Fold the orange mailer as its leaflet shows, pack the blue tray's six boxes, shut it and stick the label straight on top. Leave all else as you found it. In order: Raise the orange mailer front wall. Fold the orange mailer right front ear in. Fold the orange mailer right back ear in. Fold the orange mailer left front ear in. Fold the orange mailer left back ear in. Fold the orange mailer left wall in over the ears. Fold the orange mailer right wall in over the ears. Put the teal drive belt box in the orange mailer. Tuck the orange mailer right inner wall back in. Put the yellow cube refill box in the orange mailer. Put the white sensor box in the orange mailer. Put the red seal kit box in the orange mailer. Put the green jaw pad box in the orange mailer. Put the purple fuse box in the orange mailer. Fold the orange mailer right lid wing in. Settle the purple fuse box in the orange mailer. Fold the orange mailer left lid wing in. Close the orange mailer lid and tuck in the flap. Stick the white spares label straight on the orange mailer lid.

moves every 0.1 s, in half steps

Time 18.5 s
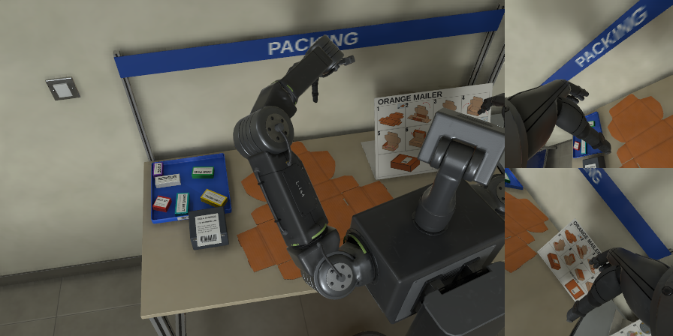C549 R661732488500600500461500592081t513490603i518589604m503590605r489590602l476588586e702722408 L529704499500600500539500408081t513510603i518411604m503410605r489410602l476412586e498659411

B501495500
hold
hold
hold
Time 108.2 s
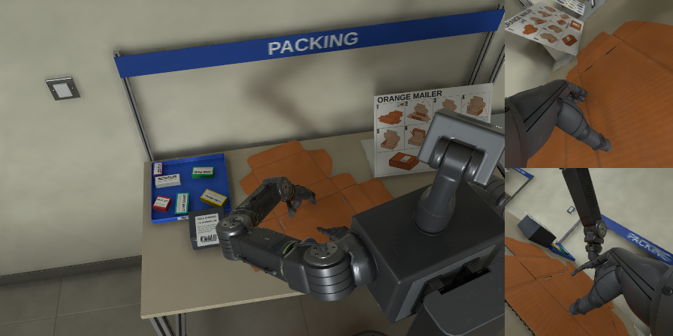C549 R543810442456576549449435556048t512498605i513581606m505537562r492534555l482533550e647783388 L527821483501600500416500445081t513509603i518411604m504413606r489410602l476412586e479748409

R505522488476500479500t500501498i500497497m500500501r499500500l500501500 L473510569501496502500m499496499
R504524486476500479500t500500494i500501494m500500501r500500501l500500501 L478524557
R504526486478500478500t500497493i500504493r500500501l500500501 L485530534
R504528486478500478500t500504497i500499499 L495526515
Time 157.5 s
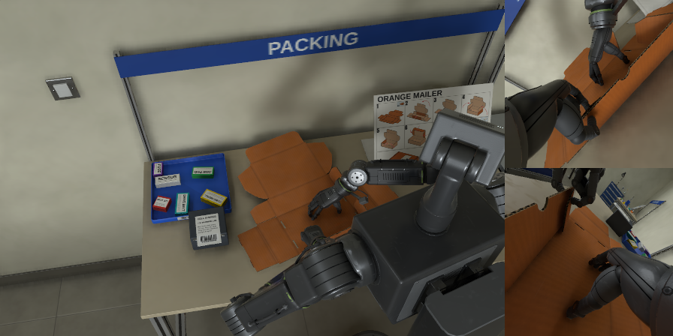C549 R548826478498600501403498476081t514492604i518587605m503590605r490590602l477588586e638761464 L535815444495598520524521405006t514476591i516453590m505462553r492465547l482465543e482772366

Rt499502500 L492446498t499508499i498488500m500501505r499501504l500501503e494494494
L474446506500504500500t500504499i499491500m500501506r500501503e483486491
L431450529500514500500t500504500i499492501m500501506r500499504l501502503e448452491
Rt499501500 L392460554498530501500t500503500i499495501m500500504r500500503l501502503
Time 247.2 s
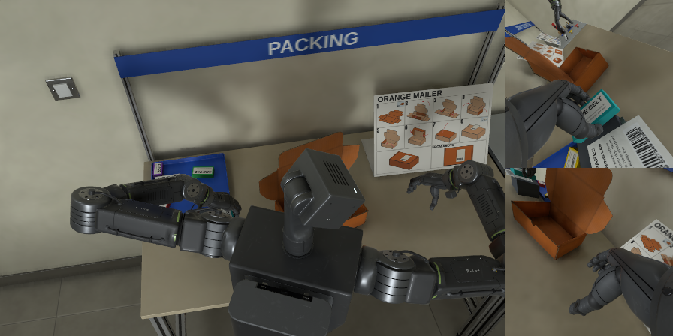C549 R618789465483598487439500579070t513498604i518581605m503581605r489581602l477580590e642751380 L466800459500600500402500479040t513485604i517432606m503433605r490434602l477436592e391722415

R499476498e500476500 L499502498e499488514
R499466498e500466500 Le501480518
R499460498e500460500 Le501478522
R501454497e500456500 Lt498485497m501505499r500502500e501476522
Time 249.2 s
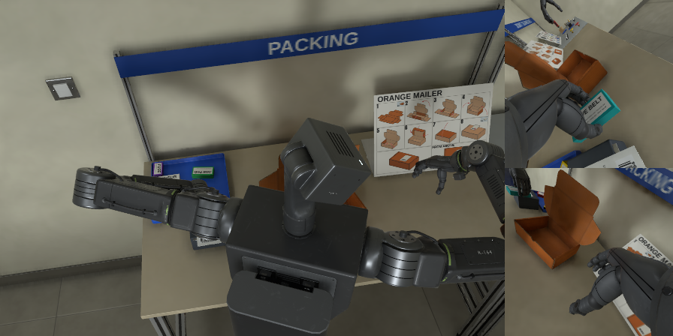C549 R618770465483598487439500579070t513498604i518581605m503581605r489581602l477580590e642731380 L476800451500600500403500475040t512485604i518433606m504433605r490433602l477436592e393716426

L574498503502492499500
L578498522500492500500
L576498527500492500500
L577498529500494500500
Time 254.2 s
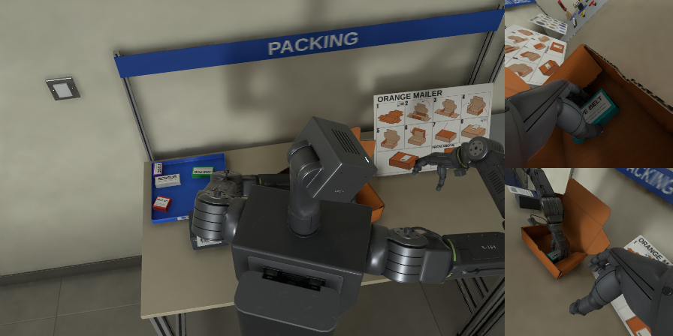C549 R618770468484598487437500577070t513498604i518581605m503581605r489581602l477580590e645731383 L563824480500600500407500462040t513485604i518433606m504433605r490433602l477436592e469765462

L498500480501508502500 B505487517
L496500481500508500500 B505487517
L496500481500508500500 B505488516
L497500483500508500500 B505489515
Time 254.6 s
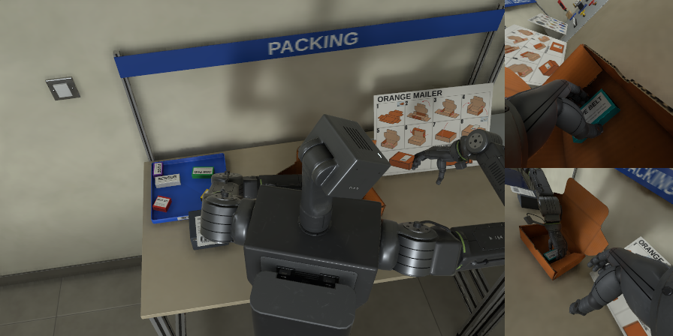C549 R619770474484598486433500574070t513498604i518581605m503581605r489581602l477580590e650731390 L564824480500600500407500462040t513485604i518433606m504433605r490433602l477436592e469765460

L496500486m499505498 B504492512
L497500490500504500500 B502495507
hold
B500499501
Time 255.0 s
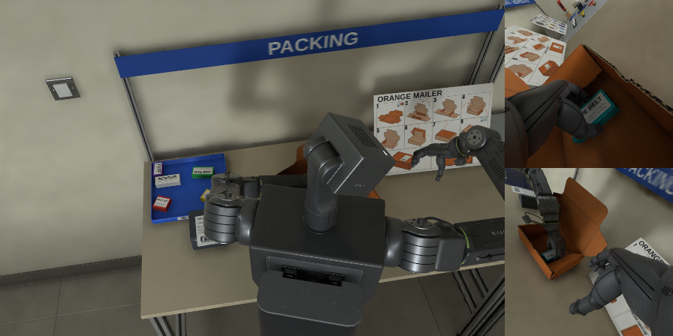C549 R620770476485598486431500573070t513498604i518581605m503581605r489581602l477580590e652731394 L563824480500600500407500463040t513485604i517433606m503433605r490433602l477436592e469765459

L498500497 B501499502
L500500496 B501498503
L500502496500502500500 B501497503
L499500494 B501497504
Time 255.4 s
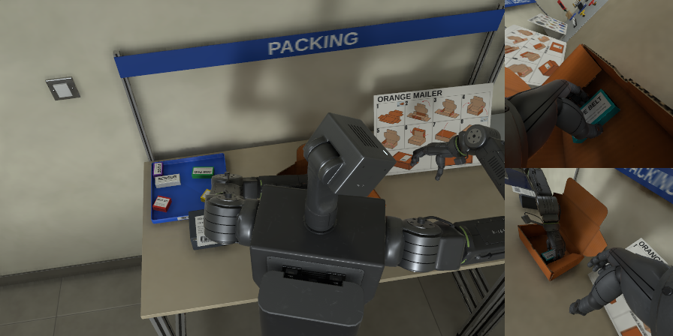C549 R620770477485598485431500572070t513498604i518581605m503581605r489581602l477580590e653731395 L564824480500600500407500463040t513485604i517433606m503433605r490433602l477436592e469765459

L498500492500504500500 B502496505
L498500492 B502495506
L498500492500504500500 B502495507
L498500489500504500500 B502494508
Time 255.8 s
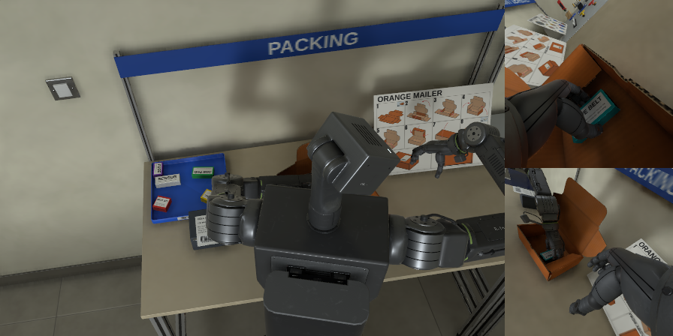C549 R620770479485598485430500571070t513498604i518581605m503581605r489581602l477580590e654731397 L564824480500600500407500463040t513485604i517433606m503433605r490433602l477436592e469765459

L497500490500504500500 B503493509
L497500488500504500500 B503493510
L497500488500506500500 B503493510
L497500488500506500500 B503492511
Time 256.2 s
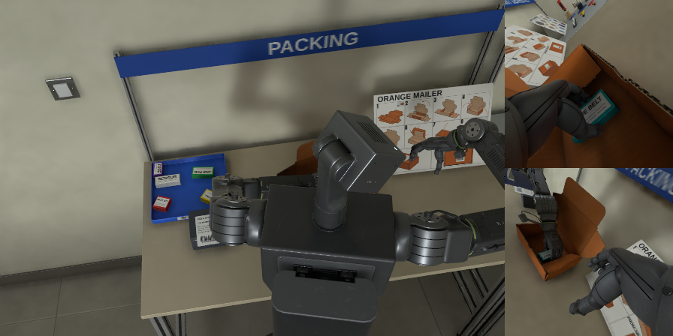C549 R620770483485598485428500569070t513498604i518581605m503581605r489581602l477580590e656731402 L564824480500600500407500463040t513485604i517433606m503433605r490433602l477436592e470765458

L497500488500506500500 B504491511
L498500485500506500500 B504491512
L498500485500506500500 B504491512
L496500486500506500500 B504490513
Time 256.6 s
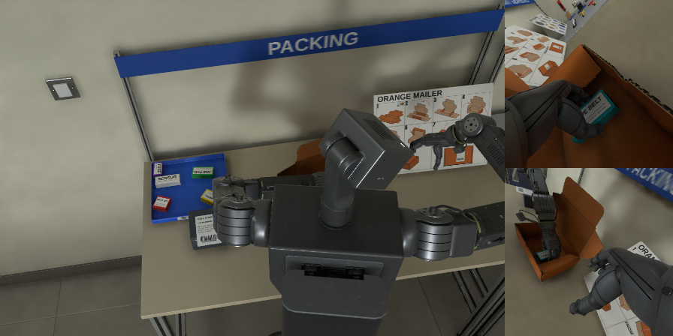C549 R620770487486598484425500566070t513498604i518581605m503581605r489581602l477580590e659731407 L564824480500600500407500463040t513485604i517433606m503433605r490433602l477436592e470765457

L496500486500506500500 B504490514
L498500485500506500500 B504490514
L497500483500506500500 B504490514
L497500483500508500500t499485497m501505499 B504490514
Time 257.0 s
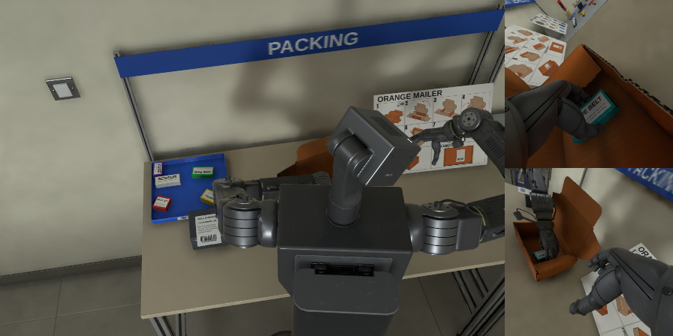C549 R620770492487598484422500563070t513498604i518581605m503581605r489581602l477580590e662731414 L564824480500600500407500462040t513485604i517433606m503433605r490433602l477436592e470765455

L497500483500508500500 B504490514
L497500483500508500500e497494506 B505489514
L497500483499506498500 B505489514
L498500485500506500500 B504490513
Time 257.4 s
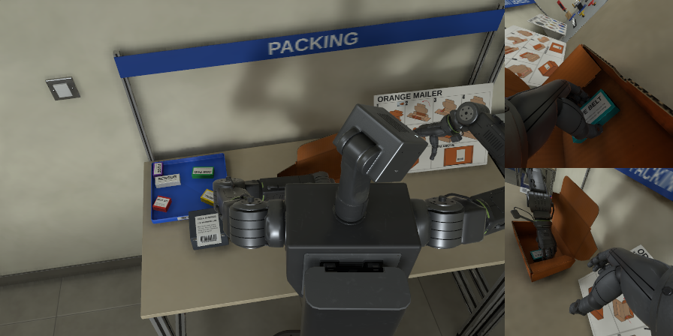C549 R619770497487598483420500560070t513498604i518581605m503581605r489581602l477580590e665731420 L564824480500600500407500463040t512485604i517433606m504433605r490433602l477436592e471764454

L498500485500506500500 B504490513
L497500483500506500500 B504490513
L498500485500506500500 B504491513
L498500485498506501500 B504491513
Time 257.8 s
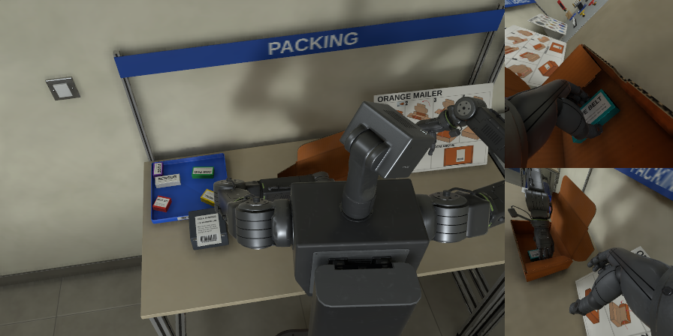C549 R619770501488598483418500557070t513498604i518581605m503581605r489581602l477580590e668731427 L564824480500600500407500463040t512485604i517433606m504433605r490433602l477436592e471764453

L498500485500506500500 B504491512
L498500485500506500500 B503491511
L499500487500506500500 B503492511
L499500487500506500500 B503493510
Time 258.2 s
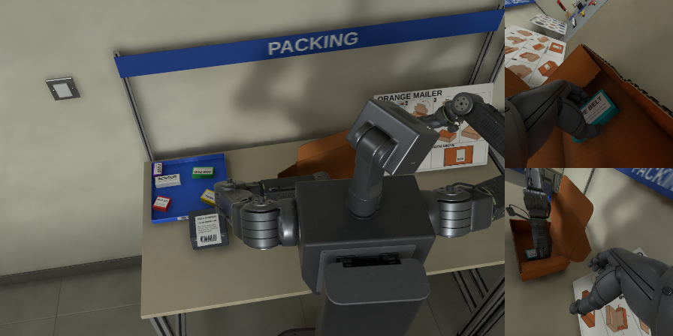C549 R618770505489598482416500554070t513498604i518581605m503581605r489581602l477580590e670731432 L564824480500600500407500463040t512485604i517433606m504433605r490433602l477436592e472764452

L497500488500506500500 B503493509
L496500489 B503493508
L498500489500504500500 B503494508
L499500491 B502495507
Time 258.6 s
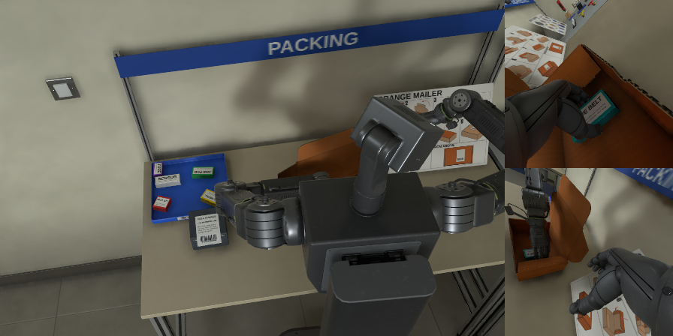C549 R618770508489598482415500552070t513498604i518581605m503581605r489581602l477580590e671731437 L564824480500600500407500463040t512485604i517433606m504433605r490433602l477436592e472764451

L498500492500504500500 B502496506
L498500492 B501496505
B501497504
L499500494500502500500 B501498504
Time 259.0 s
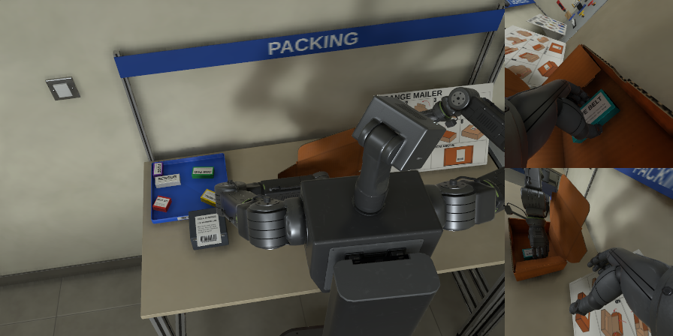C549 R618770510489598482414500551070t513498604i518581605m503581605r489581602l477580590e672731439 L564824479500600500407500463040t512485604i517433606m504433605r490433602l477436592e473764450

B501499502
hold
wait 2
R498500497 L499498498
R499508498e499512503 L499496498t501485498i500507499m500505500r500503499e499504503
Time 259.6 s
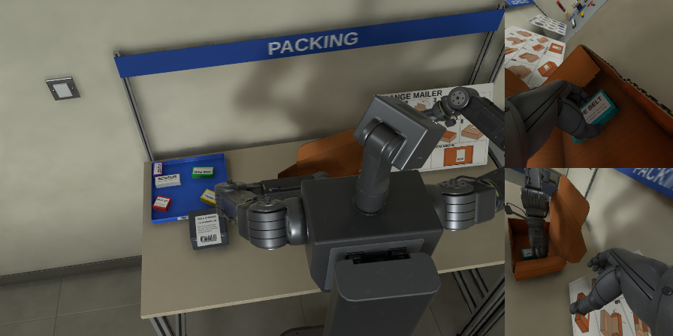C549 R617770510489598482414500551070t513498604i518581605m503581605r489581602l477580590e672731440 L564824479500600500407500463040t512485604i517433606m504433605r490433602l477436592e473764450

R499518498e498522504 Le496512505
R499528498e498532504 Le493520508
R498534497e499538503 Le493522511
R498538497e499542503 Le493524511
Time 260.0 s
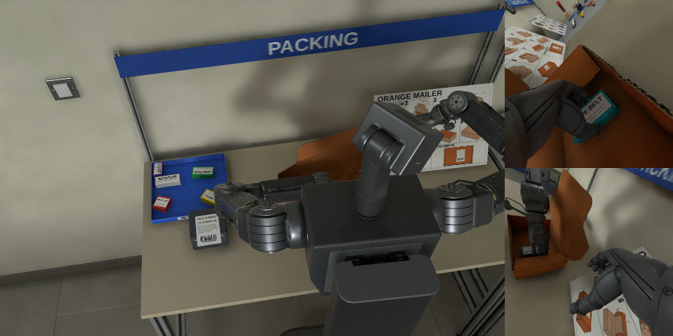C549 R618775510489598482414500551070t513498604i518581605m503581605r489581602l477580590e672736440 L564824479500600500407500463040t513486605i518433605m504433605r489434602l477436592e472767451

R498538497e499542503 L499498498e494524510
R499532498e498536504 L499500498e495522507
R497524499e498528504 Le499516505
hold
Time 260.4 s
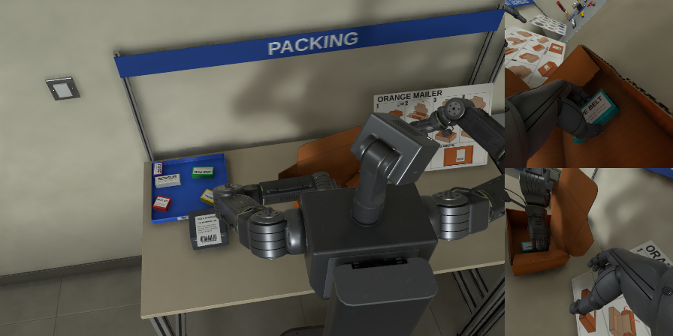C549 R618781510489598482414500551070t513498604i518581605m503581605r489581602l477580590e672742440 L564824479500600500407500463040t513485605i518433605m504433605r489434602l477436592e471771453

hold
R498500497
hold
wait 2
R500508484503490510500t500502500i500498500m500499500r500498500l499500500 Lt500482496i500508499l500501500
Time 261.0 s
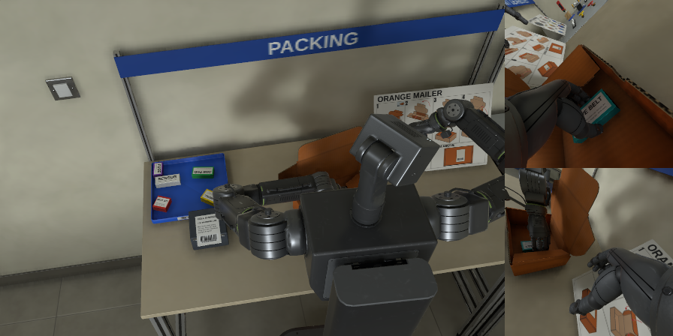C549 R617782510489598482414500551070t513498604i518581605m503581605r489581602l477580590e672743440 L564824479500600500407500463040t513486605i518433605m504433605r489434602l477436592e471771453

R499518470508480521500t500510501i500494501m500497500r500496500l499498501 Lt500479495i500510499m500506499
R500526461512472528500t500503500i500498500m500499500 Lt500478495
R499526459513470530500t500515500i500492500m500495500r500496500l500498501 Li500511499
R499526459513470530500t500499499i500500499m500498500 Lt500479495
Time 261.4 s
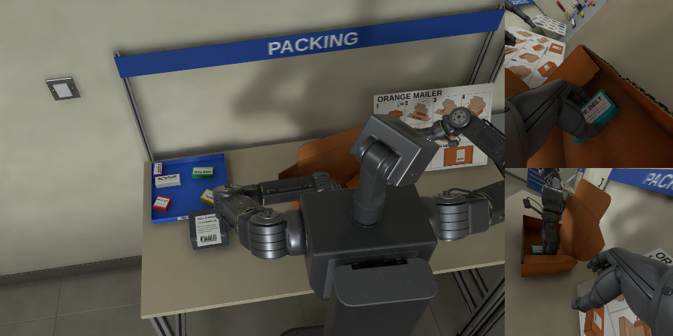C549 R617786505478596485408485537059t513506605i518576606m503578605r489577602l476578591e674744435 L564824479500600500407500463040t513485605i518433605m503433605r489433602l477437592e471771453

R495524459511470531500t500504500i500498500m500497500r500497500l500497501
R490524459511470531500t500496500m500497500 Lt500480495i500510498
R482524462511470531500t500501500i500496500r500497500
R474524467511470531500t500502500i500498500m500499500r500497500l500498500
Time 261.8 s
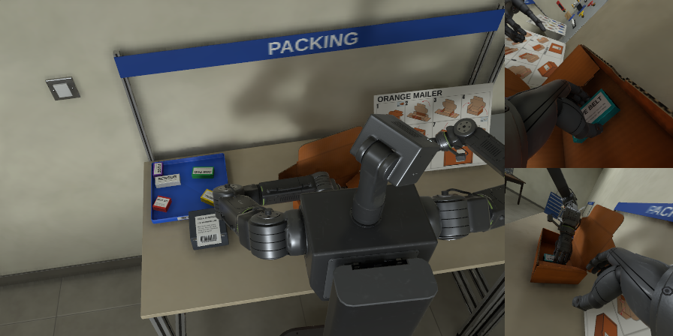C549 R615790498463592487408465518054t513507605i518573605m503574605r489574602l477575592e674747432 L564824479500600500407500463040t513485605i518433605m503433605r489433602l477437592e471771453

R465524472513470530500t501514499i500493500m500497500r500496500l500496500
R455522478513470530500t500501500i500497500m500495500l500497500
R449522484513470530500t500510499i500493500r500496500l500497500
R445520488511468531500t499496500i500499500m500496500
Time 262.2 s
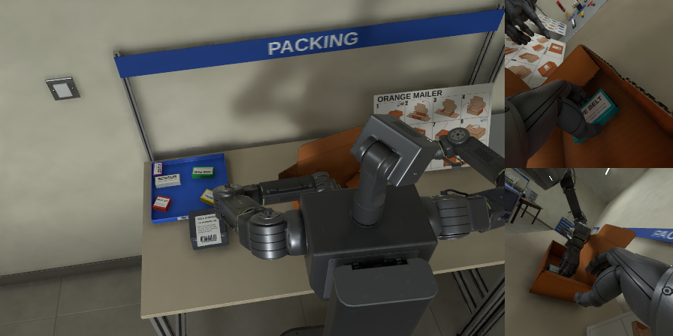C549 R608794494449585485415448498042t513514605i518568605m503570605r489570602l477571592e671754435 L564824479500600500407500463039t513485605i518433605m504433605r489433602l477437592e471771453

R444518491511470531500t500499500i500498500l500498500
R444516491511472526500m500497500r500498500l500498500e460542535
R445516488509478523500t500501500i500498500r500497500l500498500e469524534
R448520486505486513500t500504500i500498500m500499500l500497500e477514528
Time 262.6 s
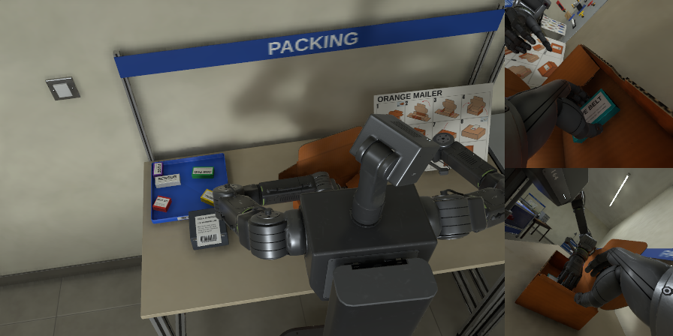C549 R598797492438576481427435481040t513513605i518566605m503567605r489566602l477568592e664762441 L564824479500600500407500463039t513485605i518433605m504433605r489433602l477437592e471771453

R454524485t501514498i500493499m500497500l500498500
R461532485501498502500t500503500i500498500m500499500
R472538488t500496500i500501500m500498500
R481546491
